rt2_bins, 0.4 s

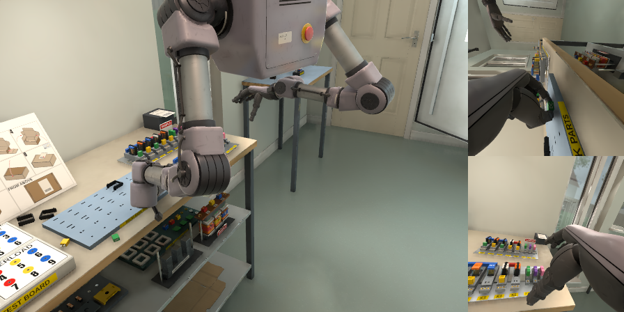R 316 -239 211, 45 38 -81, 89 -17 42, 96, tips 15 -12 123, 26 105 124, 5 106 125, -16 106 122, -40 102 103. L 324 216 28, 79 -2 -61, -13 97 -20, 3, tips 13 -33 124, 22 -60 125, 5 -43 71, -11 -40 63, -27 -38 57. Base. Camera -611 725 655, 64 -63 -44, -71 -71 -3

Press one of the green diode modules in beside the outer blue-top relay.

0 128 128 128 128 128 128 0 128 128 128 128 128 128 128 128 128 128 128 128 128 128 128 128 128 128 128 128 128 255 128 131 129 128 125 130 128 128 125 128 128 126 128 128 127 128 128 128
